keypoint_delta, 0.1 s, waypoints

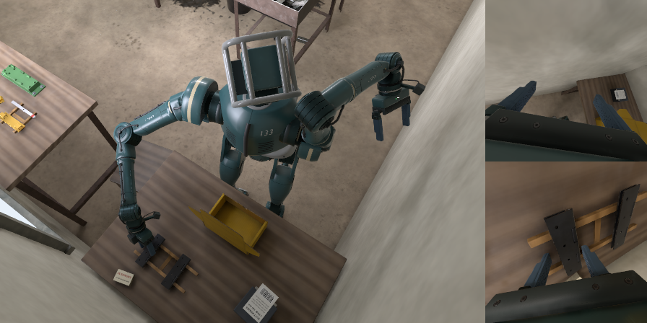R -418 1399 282, 12 88 -45, 76 -38 -53, 59. L 449 937 554, 24 76 -60, -83 -16 -53, 110. Base. Camera 2227, -2 90 43, 100 2 0

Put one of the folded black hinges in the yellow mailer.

R528499485453495525460528519 L500500500 B500500500
